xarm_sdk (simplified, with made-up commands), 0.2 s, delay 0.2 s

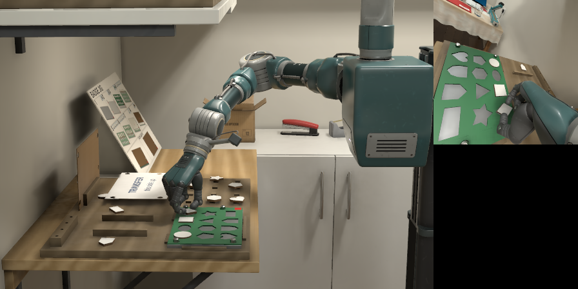R 472 -39 30, -4 2 -100, 60 80 0, 11, tips 17 29 107, 18 64 108, 7 45 62, -10 42 56, -22 42 51. Base. Camera 332 1579 571, 4 -97 -23, -100 -4 -1
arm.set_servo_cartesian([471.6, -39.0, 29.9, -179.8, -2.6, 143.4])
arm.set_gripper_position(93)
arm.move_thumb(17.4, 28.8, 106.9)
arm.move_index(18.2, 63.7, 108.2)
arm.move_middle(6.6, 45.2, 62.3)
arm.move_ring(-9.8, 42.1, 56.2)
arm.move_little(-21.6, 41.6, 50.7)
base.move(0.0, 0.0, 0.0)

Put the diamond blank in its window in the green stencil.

arm.set_servo_cartesian([471.4, -39.6, 25.2, -180.0, -2.9, 143.4])
arm.set_gripper_position(0)
arm.move_thumb(17.6, 34.8, 104.2)
arm.move_index(19.1, 58.0, 105.3)
arm.move_middle(6.6, 44.4, 62.8)
arm.move_ring(-9.9, 42.3, 56.0)
arm.move_little(-21.2, 41.6, 50.6)
base.move(0.1, 0.0, 0.0)
